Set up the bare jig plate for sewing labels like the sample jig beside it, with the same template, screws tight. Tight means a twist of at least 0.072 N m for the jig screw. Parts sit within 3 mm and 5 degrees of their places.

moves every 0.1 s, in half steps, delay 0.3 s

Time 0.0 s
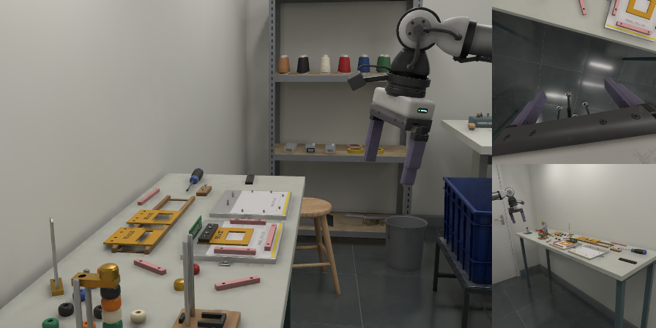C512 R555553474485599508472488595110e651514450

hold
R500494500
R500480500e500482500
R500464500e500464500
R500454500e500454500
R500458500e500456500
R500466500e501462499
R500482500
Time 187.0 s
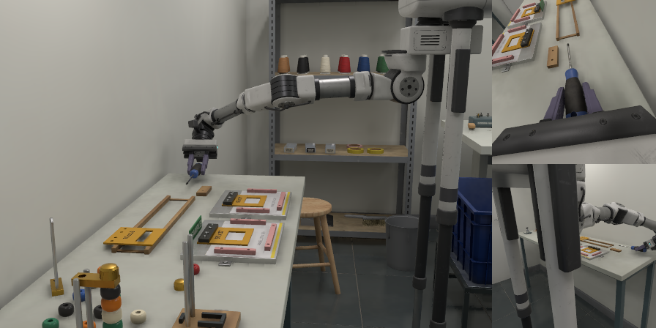C512 R456601678492557418401500510033e527535672

hold
hold
R499500499500500500513
hold
R500500500
hold
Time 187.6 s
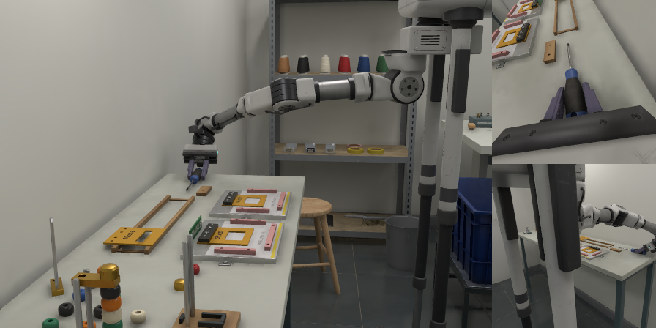C512 R456604678491557419401500511033e527537673

hold
hold
hold
hold
R500490500500500500514
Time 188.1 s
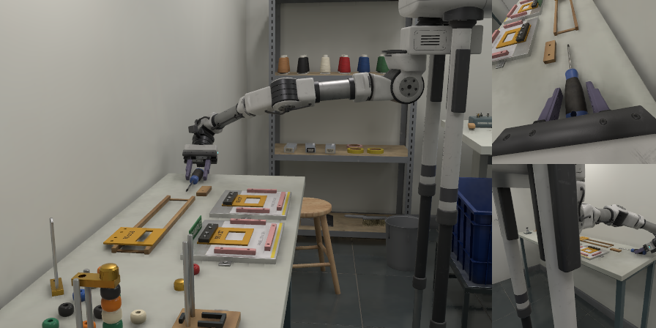C512 R456604678491557419401500511046e527537673

R501476499
R506458500503500500500
R511442500508500500500
R523426500521500498500e507428438
R532418498531500497500e514410425
R532432498528498497500e519426435
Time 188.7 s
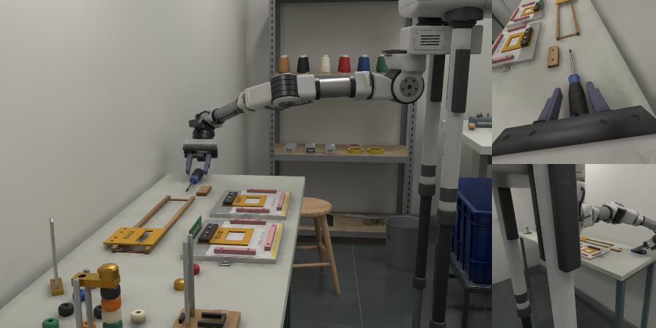C512 R457598678491559419401500511054e527534670

R524456501520498497500e515448462
R513482501e508474483
Re503488497
hold
hold
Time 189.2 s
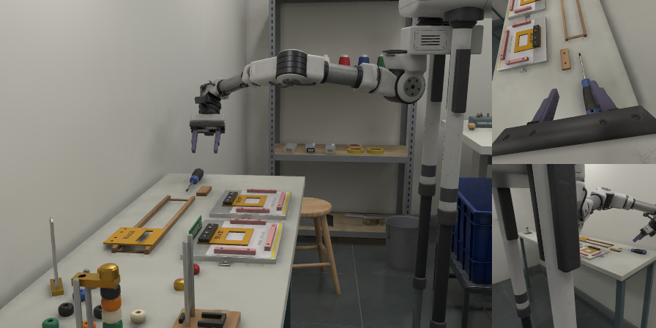C512 R464582678493574433401500511060e530516656

hold
hold
hold
hold
hold
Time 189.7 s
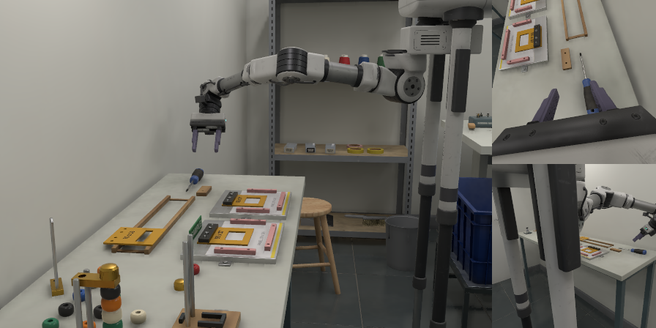C512 R464582678493574433401500510060e530514655

hold
hold
hold
hold
hold
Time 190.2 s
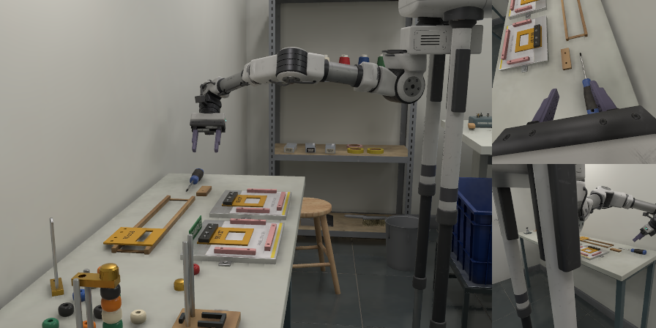C512 R464582678493574433401500510060e530514655

done
